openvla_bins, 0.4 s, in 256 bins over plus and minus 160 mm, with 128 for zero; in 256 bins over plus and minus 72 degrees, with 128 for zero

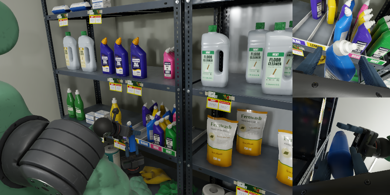R -77 236 1223, -5 -96 -29, -93 15 -33, 36. L -73 171 1215, 55 19 81, 80 13 -58, 77. Base. Camera 642, -6 -96 -29

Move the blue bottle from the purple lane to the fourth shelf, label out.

128 128 128 125 85 115 0 129 128 127 129 132 129 179 128 128 128
